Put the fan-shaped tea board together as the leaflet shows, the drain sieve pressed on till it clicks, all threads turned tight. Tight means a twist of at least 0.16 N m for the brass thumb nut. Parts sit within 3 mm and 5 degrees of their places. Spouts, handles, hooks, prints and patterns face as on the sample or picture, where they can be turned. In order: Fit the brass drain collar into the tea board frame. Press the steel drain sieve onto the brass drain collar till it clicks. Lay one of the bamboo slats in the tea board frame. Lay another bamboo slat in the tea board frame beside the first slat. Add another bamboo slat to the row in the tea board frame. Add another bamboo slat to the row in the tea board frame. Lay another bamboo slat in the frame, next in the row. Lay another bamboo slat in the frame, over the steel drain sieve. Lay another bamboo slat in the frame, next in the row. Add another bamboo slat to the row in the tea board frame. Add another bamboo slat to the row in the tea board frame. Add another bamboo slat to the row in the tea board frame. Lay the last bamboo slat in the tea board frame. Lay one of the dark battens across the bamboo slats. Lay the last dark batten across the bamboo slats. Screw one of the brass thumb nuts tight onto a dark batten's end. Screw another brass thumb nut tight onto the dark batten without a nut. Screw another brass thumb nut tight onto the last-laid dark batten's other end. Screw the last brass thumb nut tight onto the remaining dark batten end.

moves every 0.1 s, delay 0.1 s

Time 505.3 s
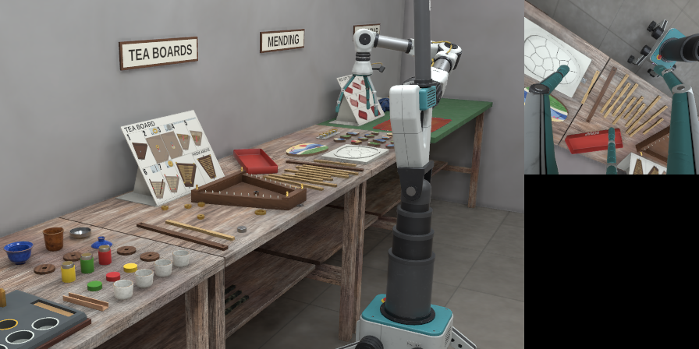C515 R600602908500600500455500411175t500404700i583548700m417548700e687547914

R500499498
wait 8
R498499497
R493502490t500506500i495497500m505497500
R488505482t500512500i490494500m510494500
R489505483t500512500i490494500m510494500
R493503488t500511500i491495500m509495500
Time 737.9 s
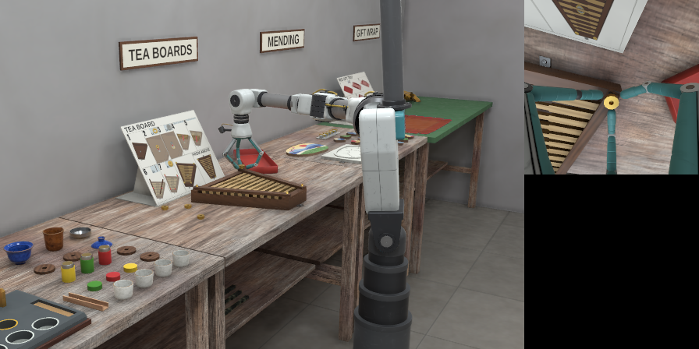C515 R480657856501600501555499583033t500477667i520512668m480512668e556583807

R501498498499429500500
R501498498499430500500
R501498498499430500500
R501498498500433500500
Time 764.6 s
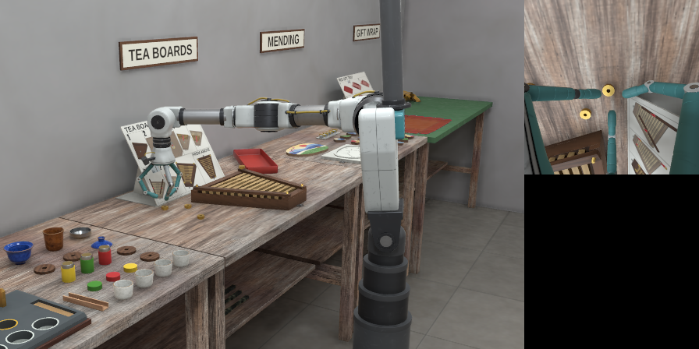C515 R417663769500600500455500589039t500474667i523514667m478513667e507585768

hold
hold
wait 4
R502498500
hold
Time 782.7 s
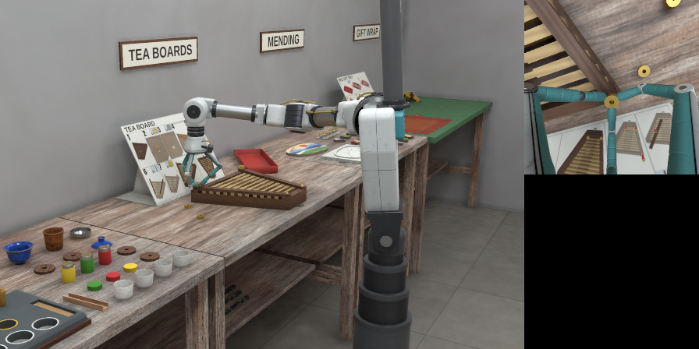C515 R443657792500600500402500478019t500483666i514508667m487508666e533590794

R501496498500498500500t500503499i496498498m503499498
R502496498500493500500t500500499i499500500m501500500
R502496498501474500500t500499500i501500500m499500500
R501497498501453500500t500498500i502500500m499501500
R501498498501438500500t500498500i502501499m499501499
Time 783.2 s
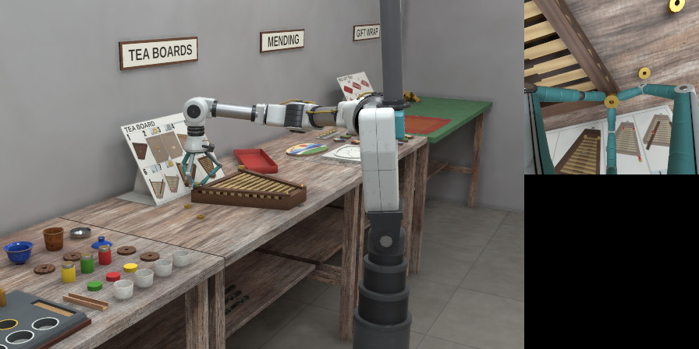C515 R443657791500600500405500469022t500482666i515509668m485508667e533590794

R501499499500432500500t500497500i502501500m499502499
R501499499500431500500i503502500m498502499
R501498500500430500500t500498500i503502500m497502500
R501498499500430500500t500498501m497501501
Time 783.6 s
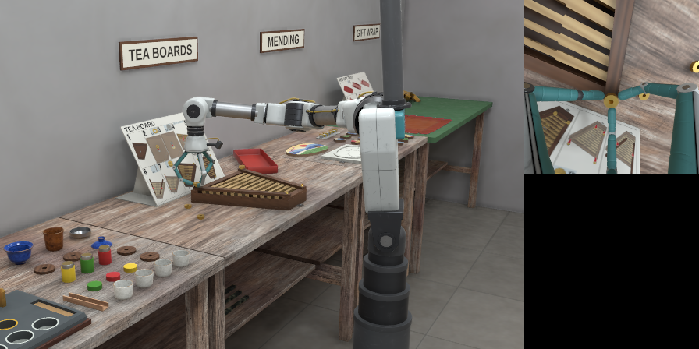C515 R443657791500600500451500413027t500479667i517510667m483510666e533589794

R501499499500430500500
R501499499500430500500
R501499499500429501500
R501498499500429501500
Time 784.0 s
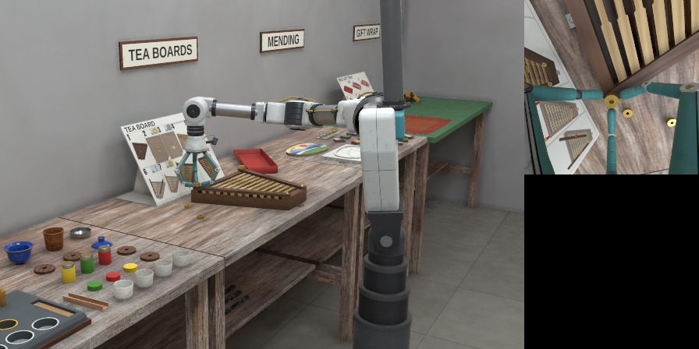C515 R443657791500600500529499404032t500477667i519511667m481511667e533588794

R501498499500430501500
R501498498501430500500
R501498498501430500500
R501498498500429500500
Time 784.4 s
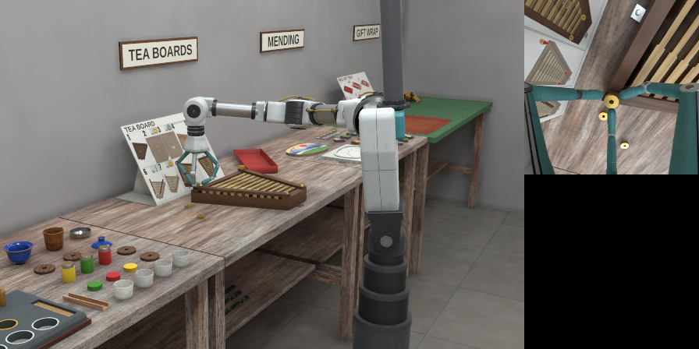C515 R443657791500600500594500465032t500477667i519511667m481511667e533587795

R501498499500429500500
R501498499500430500500
R501499499500430500500
R501499499500430500500
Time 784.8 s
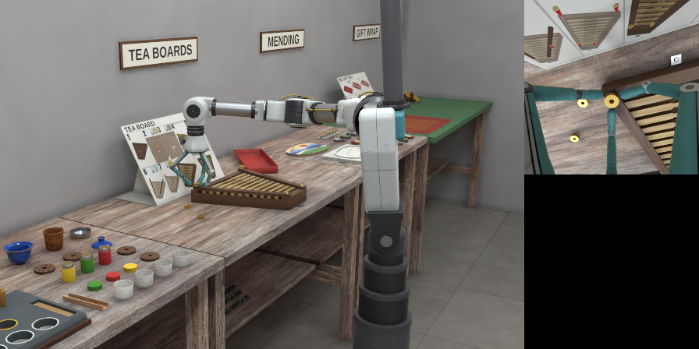C515 R443657791500600500594500535032t500477667i519511667m481511667e533586795

R501499499500429500500
R501498499500429501500
R501498498500429501500
R501498499500430500500
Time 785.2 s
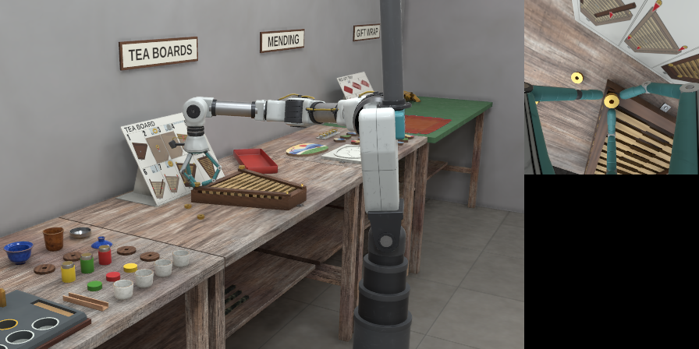C515 R443657791500600500529500596032t500477667i519511667m481511667e533585795

R501498499500430500500
R501498499500430500500
R501498498500430500500
R501498499500430500500
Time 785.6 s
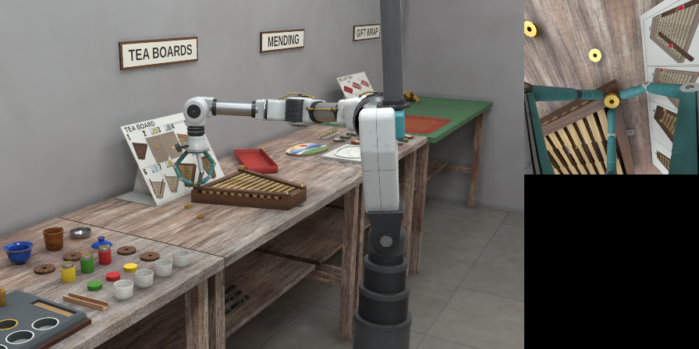C515 R443657791500600500459500591032t500477667i519511667m481511667e533585795

R501499499500433500500
R501499499500452500500
R501499499500474500500
hold
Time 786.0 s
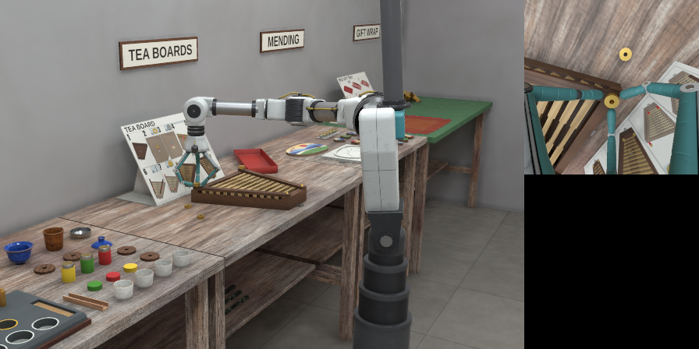C515 R443657791500600500408500539032t500477667i519511667m481511667e533584795

hold
R501498498
hold
R501498498500501500500t500505500i496498500m504498500
R501498499500505500500
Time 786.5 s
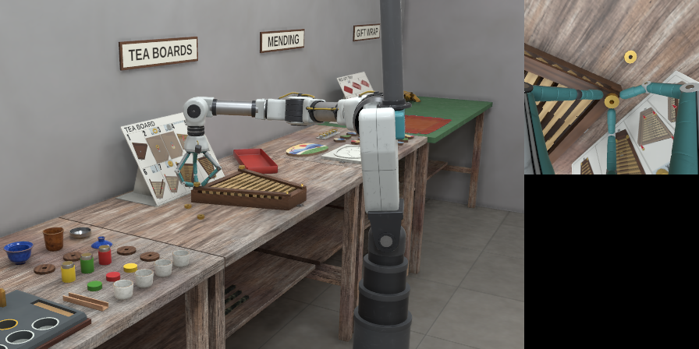C515 R443657791500600500405500532030t500479668i519511667m481511667e533584795

R501499499500518500500t500505500i496498500m504498500
R501499499500538500500t500501500i499500500m501499500
R501499499500556500500t500504498i496498498m504497498
R501499499500565500500t500508495i491495495m508495495
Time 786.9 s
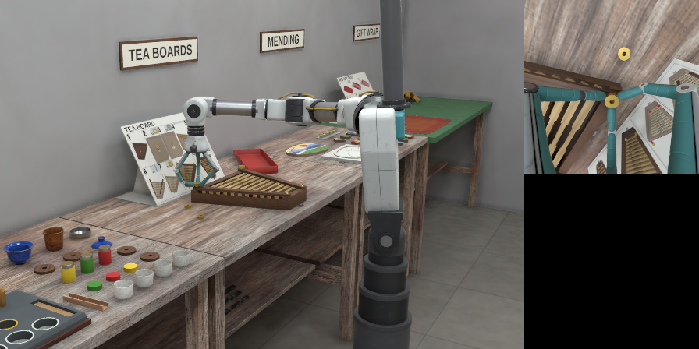C515 R443657791500600500417500555022t500483668i516509667m485509667e533584795

R501498499500569500500t500510494i488493493m512493493
R501498499500570500500
R500498499500570500500
R500498499500570500500m510495495
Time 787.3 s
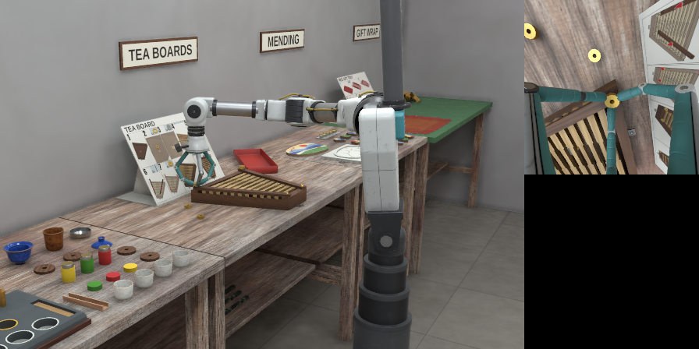C515 R443657791500600500481500598019t500484666i515508666m486507666e533585795

R500498499500570500500
R501498499500570500500
R501498499500570500500
R501498499500570500500
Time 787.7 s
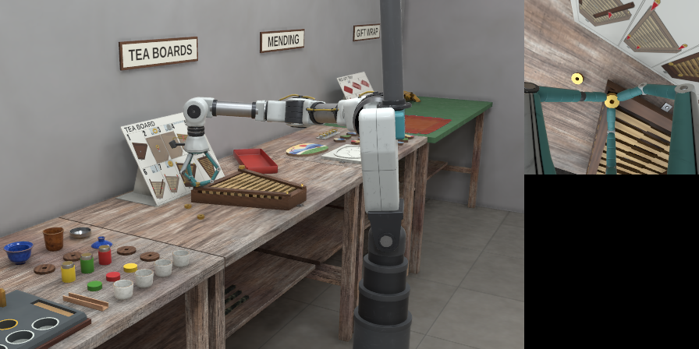C515 R443657791500600500566500575019t500484666i514508666m486507666e533586795

R501498499500570500500
R501498499500570500500
R501498499500570500500
R501498499500570500500t500508496m511496494
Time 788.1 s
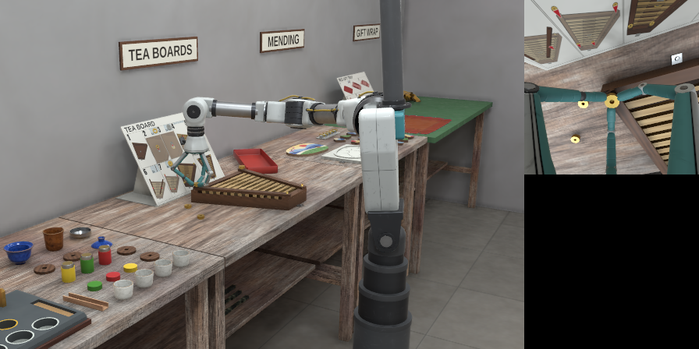C515 R443657791500600500599500514019t500484666i514508666m486507666e533587795

R502498499500570500500
R502498499500570500500
R502498499500571500500
R502498499500571500500
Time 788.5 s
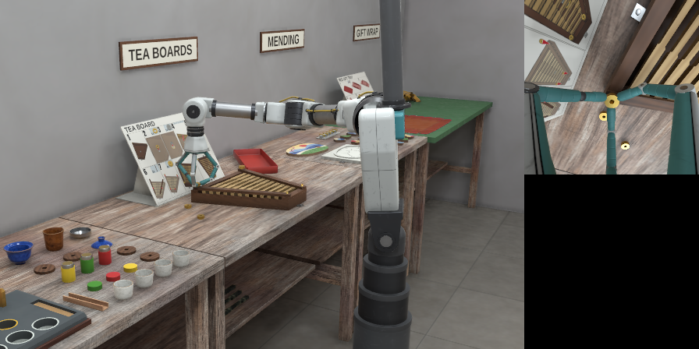C515 R443657791500600500579500438019t500484666i514508666m486507666e533588794

R502498499500570500500
R502498499500570500500e499500499
R502498498500570500500
R502498498501570500500
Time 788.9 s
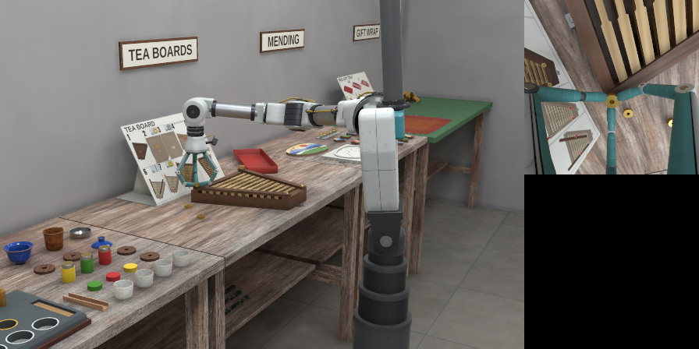C515 R443657792500600500509500400019t500484666i514508666m486507666e533588794

R502498498501570500500
R502498498500570500500
R502498498500570500500
R502498498500570500500
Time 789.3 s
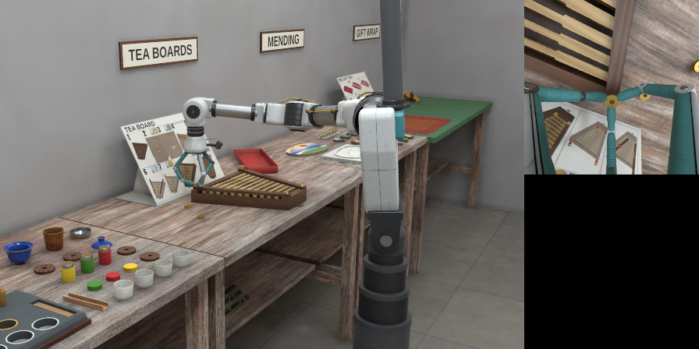C515 R443657792500600500427500432019t500485666i514509666m486508666e533589794

R501498498500558500500
R501498498500536500500
R501498498501517500500
hold
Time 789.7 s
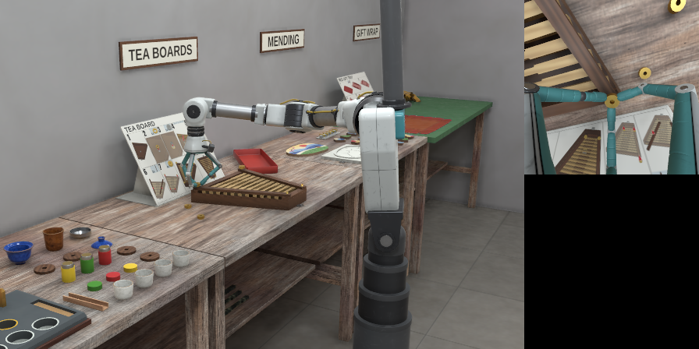C515 R443657792500600499403500475019t500485666i514509666m486508666e533590794

Rm512497494
hold
R501498498500499500500t500506498i491494496m509497496
R501498498500497500500t500502499i497498499m503499499
R501498498500492500500t500499500i501500500m499500500
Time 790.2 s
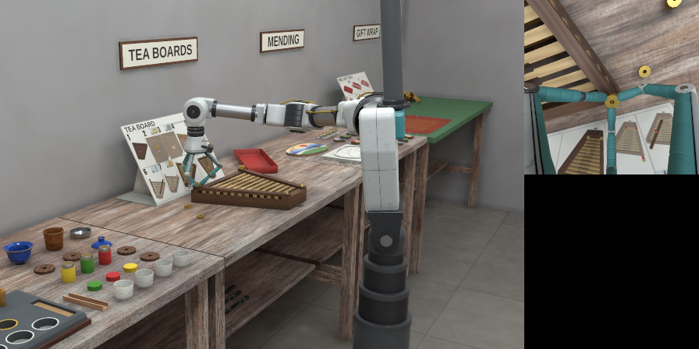C515 R443657792500600500402500478019t500485666i514509666m486508666e533590794

R501498498500474500500i501501500m499501500
R501498498500454500500t500498500i502501500m499501500
R501498499500439501500t500498500i502501500m499502500
R501498499500432501500t500496500i503502500m497502500
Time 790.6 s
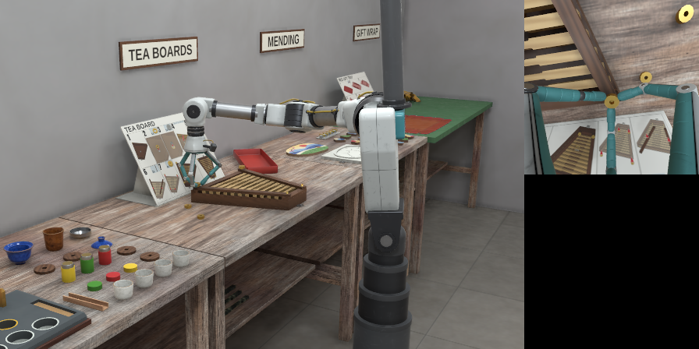C515 R443657791500600500411500454023t500483667i516509667m484508667e533589794

R501498499500430500500m497502500
R501498499501430500500i502501500
R500499499501430500500t500499500m499501500
R501499499500430500500t500499501i501500501
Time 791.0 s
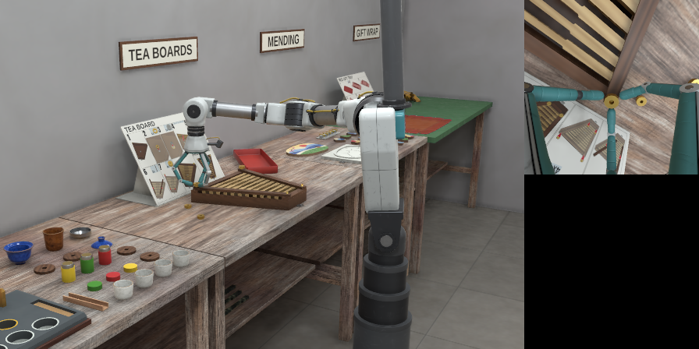C515 R443657791500600500470500405030t500479667i519511667m481511667e533588794

R501498499500429500500t500499501
R501498498500429500500
R501498498500429501500t500499500
R501499499500430501500m499500501
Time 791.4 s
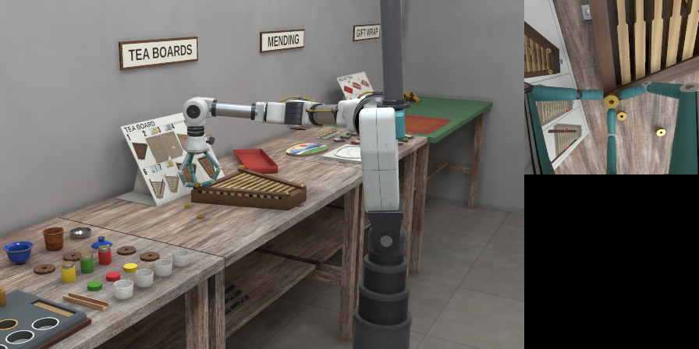C515 R443657791500600500558500418032t500477668i520511668m481511667e533587794

R501498499500430500500
R501498499500430500500
R500498498500430500500
R501499499500430500500
